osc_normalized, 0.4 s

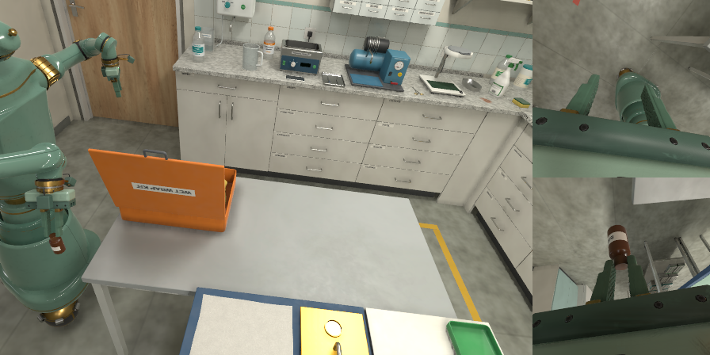R 442 -400 174, 10 -49 -87, 98 17 1, 19. L 316 390 241, 8 3 -100, 34 -94 0, 61. Base. Camera 1006 -1014 941, 2 79 -62, 99 6 11

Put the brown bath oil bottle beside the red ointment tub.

[0.000, 0.000, 0.000, 0.000, 0.000, 0.000, 0.82, 0.000, 0.000, 0.000, 0.000, 0.000, 0.000, -0.10, -0.064, 0.096, 0.003]
